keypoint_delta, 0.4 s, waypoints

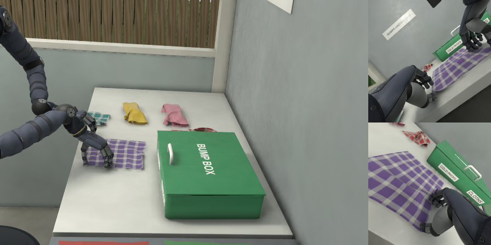R -264 817 1484, 0 100 0, 99 0 14, 61, tips 15 11 124, 21 89 123, 4 84 124, -13 82 122, -28 84 110. L -329 805 1693, 60 80 -2, -80 60 3, 18, tips 16 -31 124, 22 -64 125, 4 -62 125, -13 -62 122, -28 -64 110. Base. Camera 832, 3 39 92, 100 -8 0

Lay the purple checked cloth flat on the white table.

R494501499495500499504501501t500499500i500494502m501505500r500501500l501502499 L500500500504497500497503500t500499500i500502500m500500500r500500500l500500500 B500500500
